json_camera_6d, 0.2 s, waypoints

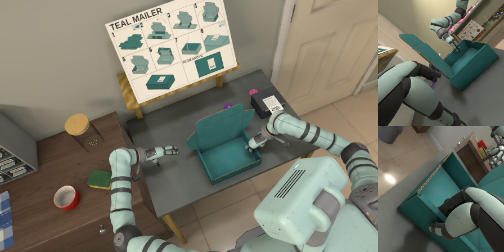R 282 104 1172, 10 45 89, -95 31 -6, 6, tips 13 27 105, 18 45 105, 3 47 105. L -89 134 1117, 45 34 83, -80 57 20, 81, tips 13 11 103, 18 -89 104, 3 -90 106. Base. Camera 1876, -12 -54 -84
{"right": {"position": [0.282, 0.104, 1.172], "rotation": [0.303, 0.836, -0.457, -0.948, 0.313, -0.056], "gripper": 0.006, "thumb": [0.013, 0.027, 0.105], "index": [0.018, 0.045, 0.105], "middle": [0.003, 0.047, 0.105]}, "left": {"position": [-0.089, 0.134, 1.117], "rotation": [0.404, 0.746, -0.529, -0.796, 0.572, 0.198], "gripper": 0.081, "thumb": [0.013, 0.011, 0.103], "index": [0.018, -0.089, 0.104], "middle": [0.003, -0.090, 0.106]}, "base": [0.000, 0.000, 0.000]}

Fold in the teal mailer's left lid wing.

{"right": {"position": [0.282, 0.104, 1.172], "rotation": [0.303, 0.836, -0.457, -0.948, 0.313, -0.056], "gripper": 0.008, "thumb": [0.013, 0.026, 0.105], "index": [0.019, 0.045, 0.105], "middle": [0.003, 0.049, 0.105]}, "left": {"position": [-0.090, 0.134, 1.117], "rotation": [0.404, 0.746, -0.529, -0.796, 0.572, 0.198], "gripper": 0.081, "thumb": [0.013, 0.010, 0.104], "index": [0.018, -0.088, 0.104], "middle": [0.003, -0.090, 0.106]}, "base": [0.000, 0.000, 0.000]}
